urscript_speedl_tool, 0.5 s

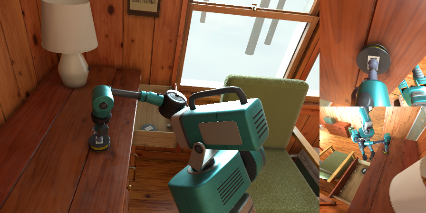R -171 605 655, -11 99 1, 85 9 51, 0. Camera 791, 5 55 83, 100 -10 0

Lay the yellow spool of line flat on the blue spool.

speedl(in_tool([0.025, 0.024, -0.062, 0.00, 0.00, 0.00]), a=5)
rq_move(255)
